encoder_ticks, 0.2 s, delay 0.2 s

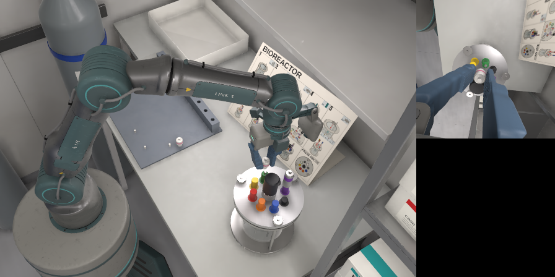R joints 54 22 84 0 74 72, 362 -451 298, -1 0 -100, 81 -58 -1, 21. Torso joints 174. Base. Camera -248 -668 1223, 50 34 -80, 56 -83 0
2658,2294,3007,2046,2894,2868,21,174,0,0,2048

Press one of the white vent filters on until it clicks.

2660,2302,3016,2044,2873,2867,11,174,0,0,2048
